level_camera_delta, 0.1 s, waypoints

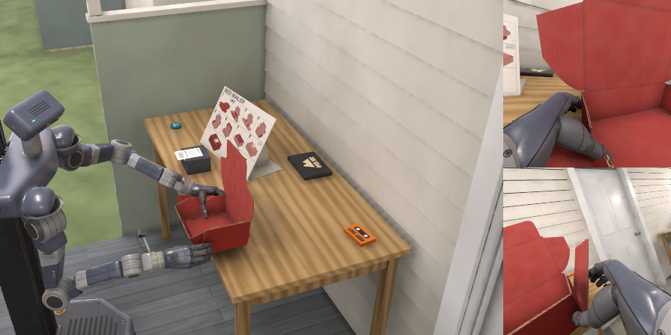R -174 1222 1462, 63 32 70, 76 -45 -48, 66, tips 14 7 125, 20 87 125, 4 89 125, -12 85 121, -27 83 111. L -127 1280 1757, 48 63 -61, -87 28 -40, 95, tips 27 9 123, 19 -97 126, 4 -106 125, -13 -107 122, -28 -104 103. Base. Camera 2085, 0 52 85, 100 0 0

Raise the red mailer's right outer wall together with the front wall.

R503497503497501498484t501503500i501499500m500500500r500500500l499503499 L500506499502502499497t485499499i501505501m500500500l500498500 B500500500
